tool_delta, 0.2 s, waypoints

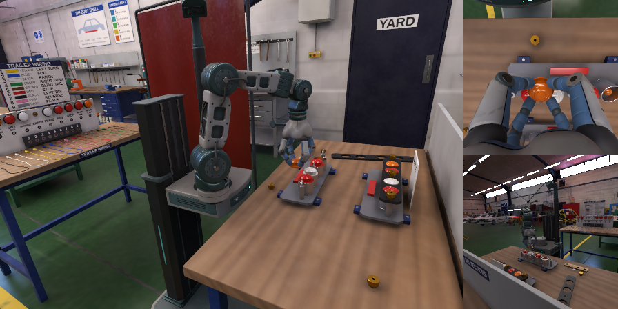R 220 389 941, -1 100 -1, 97 1 26, 38, tips 0 -28 156, 28 0 157, 0 29 157, -28 0 157. Base. Camera 524, -2 35 94, 100 7 0

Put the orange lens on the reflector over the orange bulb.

R529546495499500500485t500510496i482500492m500483493r518500492
